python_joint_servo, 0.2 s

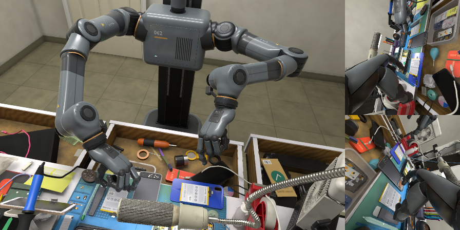R joints 98 36 -121 49 -1 36 76, 772 -42 161, 45 1 -89, 12 99 7, 35, tips 17 11 112, 27 82 114, 6 44 75, -13 41 66. L joints 63 74 -54 116 57 -66 18, 641 221 229, 26 35 -90, -81 58 -1, 47, tips 17 -3 123, 27 -90 124, 6 -44 75, -13 -40 67. Torso joints 438. Camera 1085 138 767, -73 -9 -68, -17 98 6
right.servo_j([1.716, 0.637, -2.114, 0.857, -0.011, 0.631, 1.325])
right.gripper.move(0.035)
right.move_thumb(0.017, 0.011, 0.112)
right.move_index(0.027, 0.082, 0.114)
right.move_middle(0.006, 0.044, 0.075)
right.move_ring(-0.013, 0.041, 0.066)
left.servo_j([1.107, 1.294, -0.945, 2.022, 0.990, -1.149, 0.309])
left.gripper.move(0.047)
left.move_thumb(0.017, -0.003, 0.123)
left.move_index(0.027, -0.090, 0.124)
left.move_middle(0.006, -0.044, 0.075)
left.move_ring(-0.013, -0.040, 0.067)
torso.move(0.438)

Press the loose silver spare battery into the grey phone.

right.servo_j([1.714, 0.636, -2.114, 0.854, -0.010, 0.631, 1.324])
right.move_index(0.027, 0.082, 0.113)
left.servo_j([1.082, 1.391, -0.883, 2.065, 1.164, -1.061, 0.111])
left.gripper.move(0.048)
left.move_index(0.028, -0.089, 0.125)
